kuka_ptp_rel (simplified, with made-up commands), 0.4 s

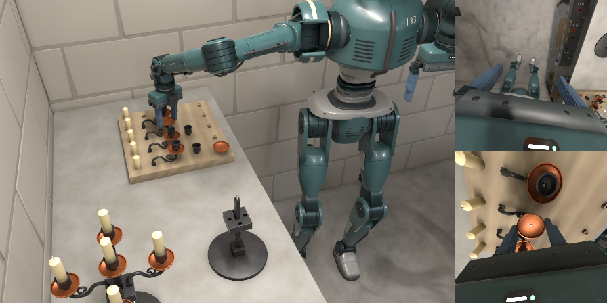R joints 100 54 107 95 90 64 -10, 1 -668 955, 2 -5 -100, -66 75 -6, 54. L joints 117 12 -89 85 -64 99 -105, 417 -4 1257, 0 0 -100, 0 -100 0, 110. Torso joints 493. Base. Camera 1214 -563 1780, -77 7 -63, 10 99 -2

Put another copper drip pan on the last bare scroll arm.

R: PTP_REL {A1 -0.44, A2 0.65, A3 1.69, A4 -0.78, A5 0.09, A6 -1.33, A7 0.10}
R: GRIP(44.0)
